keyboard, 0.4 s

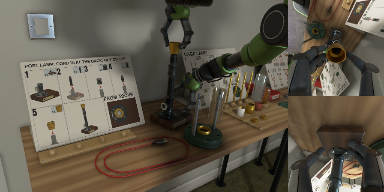R 171 388 899, -41 91 -10, 67 23 -70, 60, tips 0 -39 145, 12 38 147, -12 38 147. L 124 114 850, 1 100 -1, -78 2 63, 48, tips 0 33 145, 12 -32 147, -12 -32 147. Base. Camera 451, 2 36 93, 100 -5 0

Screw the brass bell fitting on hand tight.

R> z8 index 0 0 -1 L> q40
